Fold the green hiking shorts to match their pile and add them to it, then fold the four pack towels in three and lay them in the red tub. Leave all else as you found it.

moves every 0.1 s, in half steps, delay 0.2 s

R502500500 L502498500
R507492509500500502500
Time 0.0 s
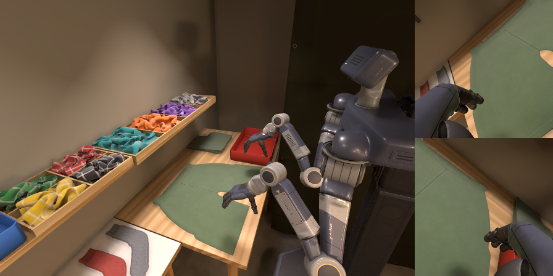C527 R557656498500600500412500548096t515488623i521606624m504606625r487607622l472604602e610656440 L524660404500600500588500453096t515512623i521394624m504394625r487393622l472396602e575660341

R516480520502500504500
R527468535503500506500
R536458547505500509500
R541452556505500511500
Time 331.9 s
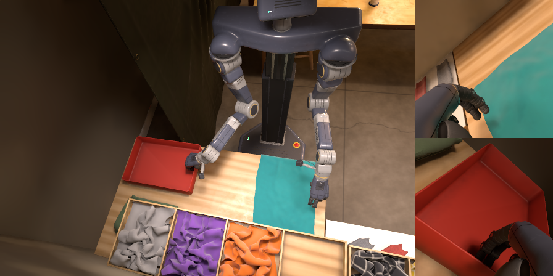C562 R429843380500600500402500522025t515527624i523568625m506566625r490540566l479539560e503793438 L571840336499600498522502598059t515490625i524415625m506416625r490460566l478461559e587796439

Rt500504500i500496500m500495500
Rt500504500i500496500m500495500
Rt500503500i500496500m500495500
Rt500504500i500496500m500494500
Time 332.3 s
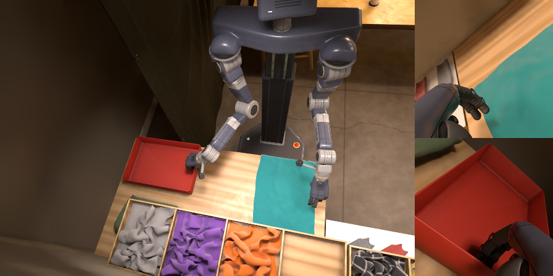C562 R429843380500600500402500522015t515532624i523563625m506560626r490540566l479539560e503793438 L571840336499600498522502598059t515490625i524415625m506416625r490460566l478461559e587796439

Rt500504500i500496500m500494500
Rt500504500i500496500m500494499
Rt500504500i500495500m500500499
Rt500504500i500495500 L502500501
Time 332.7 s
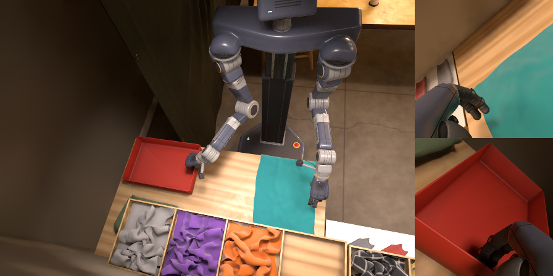C562 R428843380500600500402500522004t515536624i523558625m506554626r490540566l479539560e503793438 L571840336499600498522502598059t515490625i524415625m506416625r490460566l478461559e587796439

Rt500501500i500495500
Rt500507498i499497499m500496499r500500499l500500499
Rt502523490i498490495m499488494r500500497l500500497
Rt505536480i496483491m498482490l501500497
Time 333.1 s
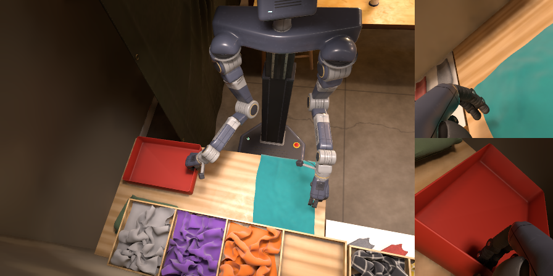C562 R429842380500600500402500522001t515538624i524554626m506555625r490540566l479539560e503793438 L571840336499600498522502598059t515490625i524415625m506416625r490460566l478461559e587796439

Rt506539476i496481490m498481489r500500497
Ri495480490m498481489r500500497l501501497
Rt506538477
Rm498481488r500500497l500500498
Rr500500497l500500498
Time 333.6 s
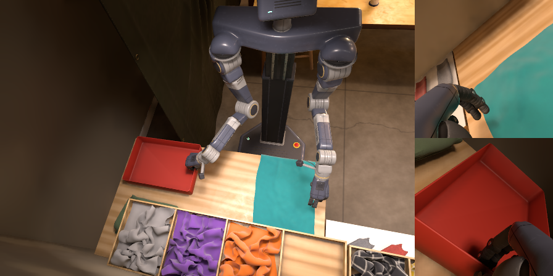C562 R429843380500600500402500522000t515541623i523553625m506553625r491540562l479540556e503793438 L571840336499600498522502598059t515490625i524415625m506416625r490460566l478461559e587796439

hold
R502498501m498481488r499501497l500501498
R506498500
R511498499
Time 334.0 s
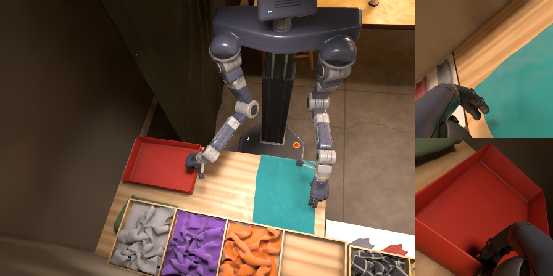C562 R429843380500600500402500522000t515541623i524553625m506553624r491540559l479540553e503793438 L571840336499600498522502598059t515490625i524415625m506416625r490460566l478461559e587796439

R510498501r500501499l500501499
R508498502
R504498501
Rr500502499l500500499
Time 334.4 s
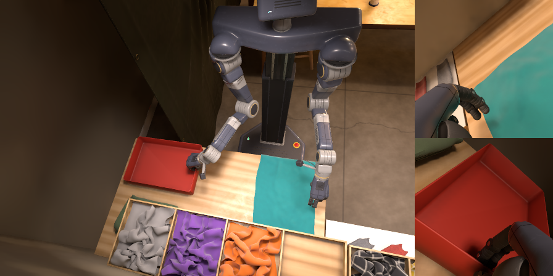C562 R430843380500600500402500522000t515541623i524553625m506553624r490541557l478541552e503793439 L571840336499600498522502598059t515490625i524415625m506416625r490460566l478461559e587796439

hold
hold
R509498496
R522498490
R534498485
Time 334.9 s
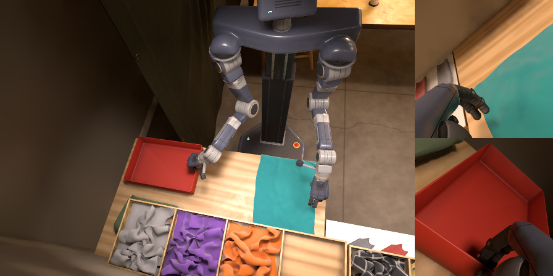C562 R431843380500600500402500522000t515541623i524553625m506553624r490543556l478542551e503793439 L571840336499600498522502598059t515490625i524415625m506416625r490460566l478461559e587796439

R541498481
R548498477
R551498475
R552498478500500500500
